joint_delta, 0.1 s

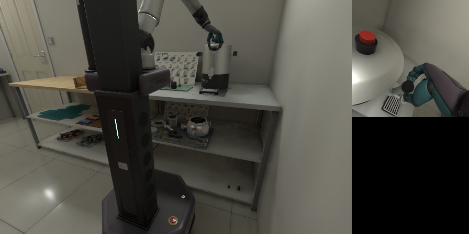R joints 18 28 6 81 -42 67 91, 560 -230 1066, 0 1 -100, 4 -100 -1, 33, tips 14 22 124, 24 70 125, 6 70 125, -9 40 60, -21 40 55. Torso joints 664. Base. Camera -598 -419 1044, 86 35 -37, 37 -93 -2

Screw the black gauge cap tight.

R608428566609529262195499t500501500i500500500m500500500r499500503l500499503 B500500500
